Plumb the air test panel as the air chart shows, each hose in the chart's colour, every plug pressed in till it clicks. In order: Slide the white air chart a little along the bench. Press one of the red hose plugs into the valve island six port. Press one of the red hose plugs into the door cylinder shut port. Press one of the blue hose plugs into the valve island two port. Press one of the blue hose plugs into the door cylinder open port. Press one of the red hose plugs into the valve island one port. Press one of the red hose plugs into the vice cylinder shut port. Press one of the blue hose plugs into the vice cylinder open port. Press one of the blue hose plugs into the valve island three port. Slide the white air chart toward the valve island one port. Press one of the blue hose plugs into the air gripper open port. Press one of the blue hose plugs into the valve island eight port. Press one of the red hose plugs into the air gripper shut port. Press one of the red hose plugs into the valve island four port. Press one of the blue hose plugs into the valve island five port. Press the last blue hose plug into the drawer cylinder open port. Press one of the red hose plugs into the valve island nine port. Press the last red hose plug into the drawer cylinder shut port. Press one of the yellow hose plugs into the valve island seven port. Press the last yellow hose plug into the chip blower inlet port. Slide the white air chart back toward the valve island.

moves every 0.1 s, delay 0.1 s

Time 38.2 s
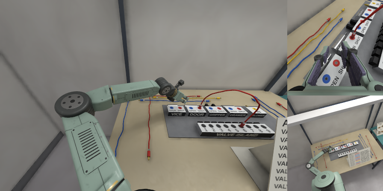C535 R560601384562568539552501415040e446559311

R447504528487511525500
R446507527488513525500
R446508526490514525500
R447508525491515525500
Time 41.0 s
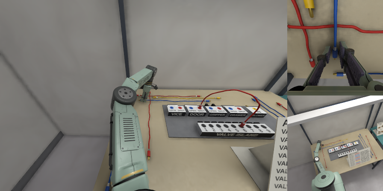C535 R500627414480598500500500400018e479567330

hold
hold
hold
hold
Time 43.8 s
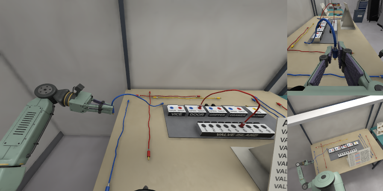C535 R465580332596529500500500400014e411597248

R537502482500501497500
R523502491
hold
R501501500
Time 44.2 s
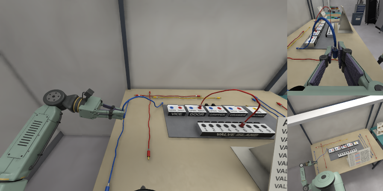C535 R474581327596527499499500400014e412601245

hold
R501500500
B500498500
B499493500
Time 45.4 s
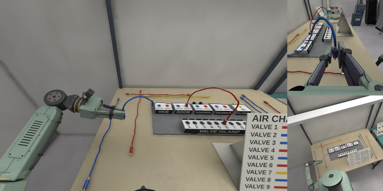C535 R475581327596527499499500400014e411601245

B494469500
B495476500
B496482500
B498490500
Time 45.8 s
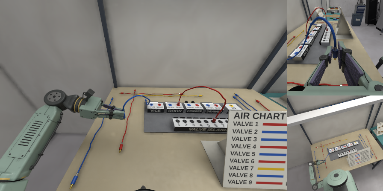C535 R475581327596527499499500400014e412601245

hold
hold
hold
hold
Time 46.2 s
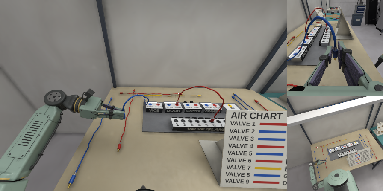C535 R475581327596526499499500400014e412601245

hold
hold
hold
R518501496
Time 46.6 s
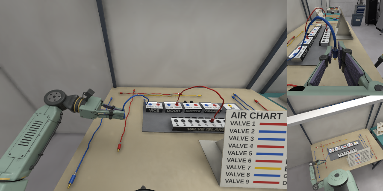C535 R475581327596526499499500400014e412601245

R536502494
R548504495500499500500e501504501
R554506499500498500500e500500504
R556507504500497500500e500498511
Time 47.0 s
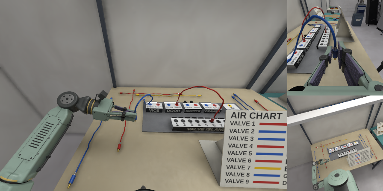C535 R493583325596527500500500400014e412602245

R557508509500497500500e500497519
R555509513500496499500e502497525
R554510517500495499500e502494528
R554511520501495499500e504491534
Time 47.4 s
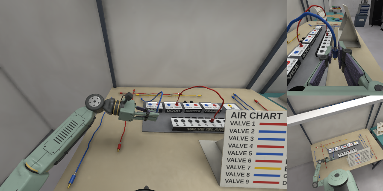C535 R517586331596527504504500400014e412600256

R552513522501494500500
R550515523500494499500
R548516524500494499500
R545518523500494499500
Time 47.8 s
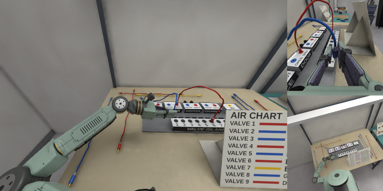C535 R539592340596526511511500401014e416596273

R539518521500494499500
R531519518501495499500
R525521515501496500500
R516521510500497500500
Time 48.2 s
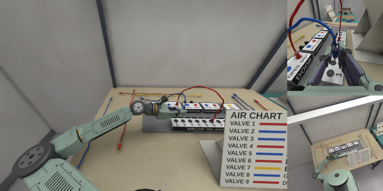C535 R553600348595525517518500402014e421593285

R510519506500498500500
R504511503
hold
hold
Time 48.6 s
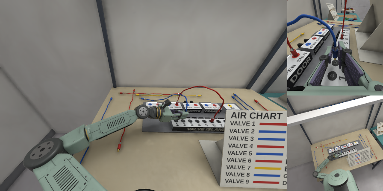C535 R555606350595524519519500402014e422594288

hold
hold
R501504499500500501500
R501508498500500502500
R501509499
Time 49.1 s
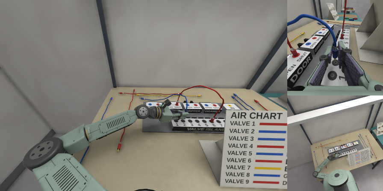C535 R556607349595525519519500402014e422593288

R501507500
R500506500
R500507500
R500508500
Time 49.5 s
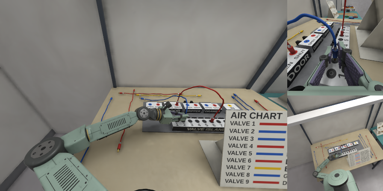C535 R556610349595526519519500402014e422594288

R500510500
R500513500
R500514500
R500516500
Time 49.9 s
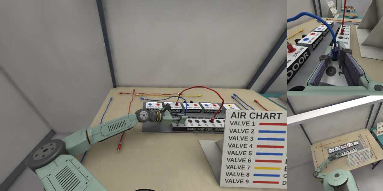C535 R556612349595525519520501402014e422598288

R500517501
R500515500
hold
hold
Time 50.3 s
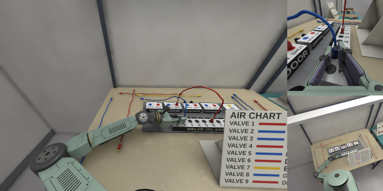C535 R556614350595523519520500402014e423601287

hold
R500506500
R500501500499501504510
R500500500499500503509
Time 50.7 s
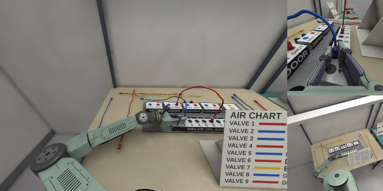C535 R556614349595524519520500402014e422599287

R500500500
hold
R498499500
R485495499500501502500
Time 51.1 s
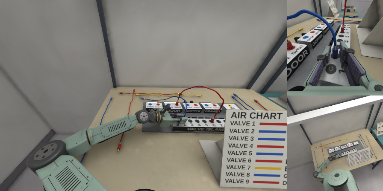C535 R556614349595526519520500402023e422597287

R470490499499501504500
R462486508498502510500e491475486
R461484519497504518500
R468485531497506524500
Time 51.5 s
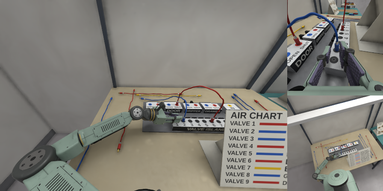C535 R543610351592536517518500402023e419587282

R476487539496508526517
R476487545497508527500
R472486549498508529500
R470489552499508530500
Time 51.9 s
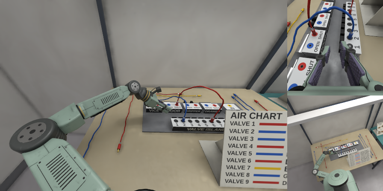C535 R531604368573568505507500400033e431565297

R470494552500507529500
R471498550501507528500
R472501550502508529500e556488537
R473505549503509529500
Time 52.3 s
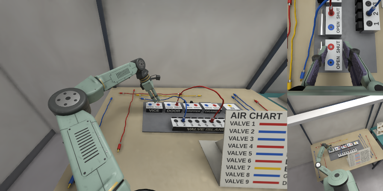C535 R518601389540592498495500400040e453554314

R473508549504509529500
R474509545505508527500
R477511540505507525500
R481518534505506522500
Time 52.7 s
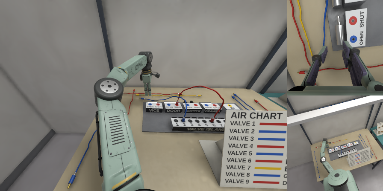C535 R506604409502600499482500402040e477555326

R485523527504505517500
R490524517503503511500
R495522509503502506500
R499514503502501503500
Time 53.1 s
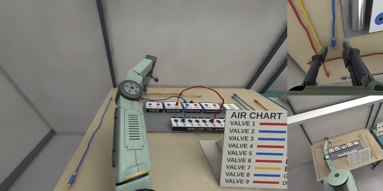C535 R500613418481598504477499403040e485561330

hold
hold
hold
R500505501500500500483
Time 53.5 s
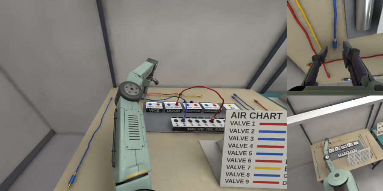C535 R500616419480598505476500403040e485561330

R500511501500501500500
R501517500
R501520500500501500500
R501519500
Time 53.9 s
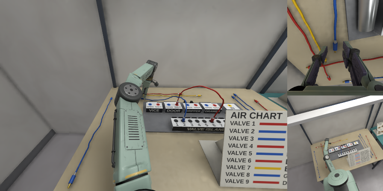C535 R501621419480598505475500403040e483564330

R500515500
R500510500
R500506500
hold
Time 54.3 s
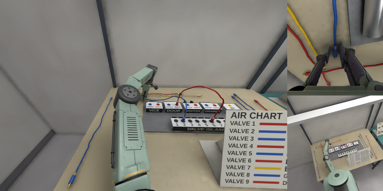C535 R501627419480598505475500403023e483566330

R500503500500500500477
hold
R500502500
hold
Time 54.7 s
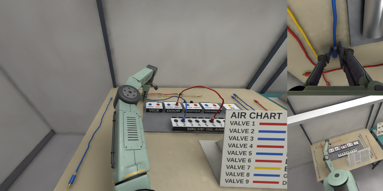C535 R501627419480598505475500403015e483566331

hold
hold
hold
hold
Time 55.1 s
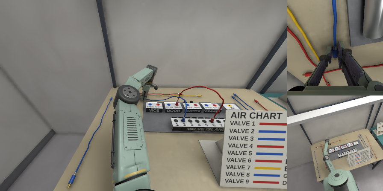C535 R501627419480598505475500403014e482566331

R502487499500499498500
R505471497499499495500
R509456493498497490500
R513453488497495486500
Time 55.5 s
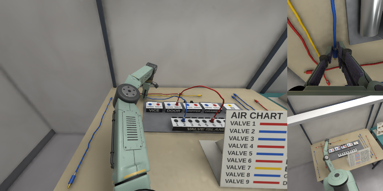C535 R502619418485599504476500403014e482561329

R518451484496493480500
R521452481495492476500
R523453479495491474500
R524456478496491473500
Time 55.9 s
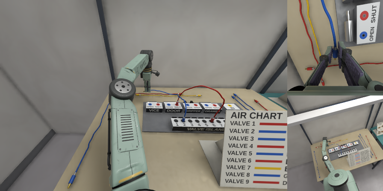C535 R510598411515599499487501401014e476555325

R525458478497492473500
R526458477498492473500e461496481
R528459477499493473500e461499480
R530459477500492472500
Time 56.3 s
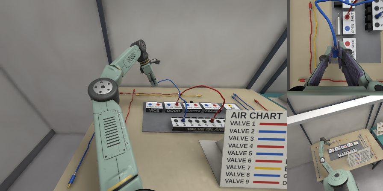C535 R521580401550586500500501400014e460553318

R531466479501492472500
R530477481502491473500
R526499484502489474500
R521520487503488476500
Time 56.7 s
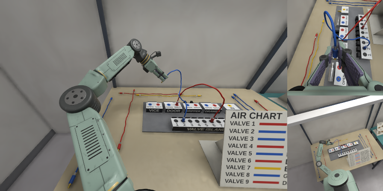C535 R534568393578561511513501401014e443561309

R516538490504487479500
R512549492504487482500
R509550492504488486500
R506548493504489489500e483535482
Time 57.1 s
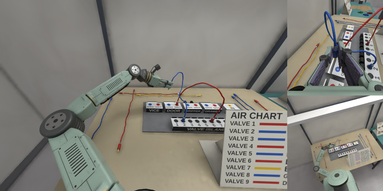C535 R540584389588536530532500405014e430581300

R504543495503492492500e489527486
R503536497502495495500e494524491
R502529498501497498500
R501523498
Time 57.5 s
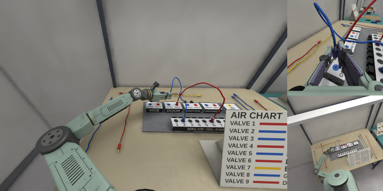C535 R542602387588525541542500409014e427592295

R500513499
hold
hold
hold
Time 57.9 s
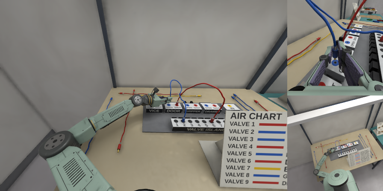C535 R542606386588525541543500410014e427594295

hold
hold
R500504500501500499500
R500508500
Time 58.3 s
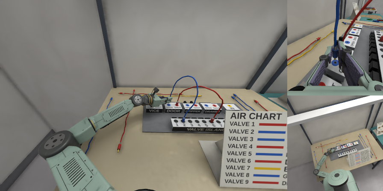C535 R542606386588525541542500409014e427595295

R500509500
R500507500
R500506500
R499506500
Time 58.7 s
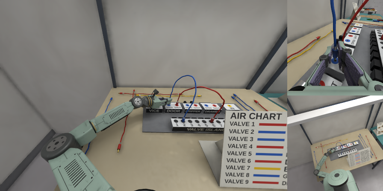C535 R542610386588524541543500409014e427598295

R500508500
R500510501
R500514501499500501500
R500518501499500502500
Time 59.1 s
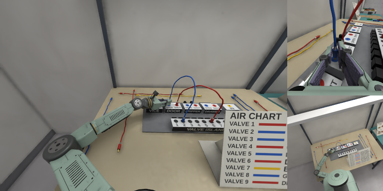C535 R542613387588523541542500409014e427601295

R500519501
R500521501
R501518502
R501516502
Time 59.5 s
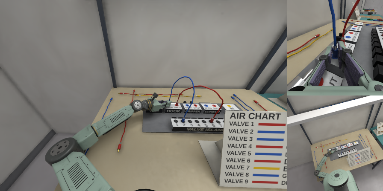C535 R542615387588522542543500410014e428605295

R501516502498500504500
hold
hold
R501508502499500503500
R500501502499500503510
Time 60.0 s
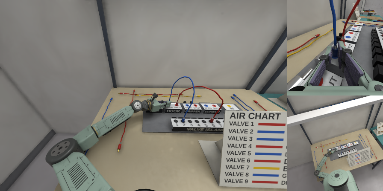C535 R542615387588522542543500410014e428604294

R500500502
hold
R501500499500500501500
R499499498
